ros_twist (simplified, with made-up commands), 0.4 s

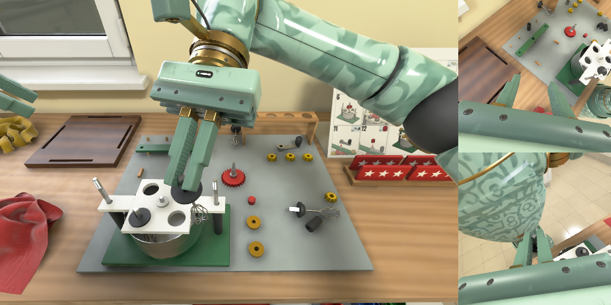R 343 48 1110, -77 25 -59, 32 95 -2, 10. L 540 366 1089, 30 -53 -80, -87 -49 0, 50. Base. Head 0 42. Camera 193 0 1280, 74 0 -67, 0 -100 0

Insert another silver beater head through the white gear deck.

right_twist: {linear: {x: 0.094, y: 0.091, z: -0.056}, angular: {x: 0.14, y: 0.40, z: 0.14}}
right_gripper: {position: 0.000}
left_twist: {linear: {x: 0.000, y: 0.000, z: 0.000}, angular: {x: 0.00, y: 0.00, z: 0.00}}
left_gripper: {position: 0.050}
cmd_vel: {linear: {x: 0.000, y: 0.000}, angular: {z: 0.000}}
head: {pan: 0.00, tilt: 0.00}
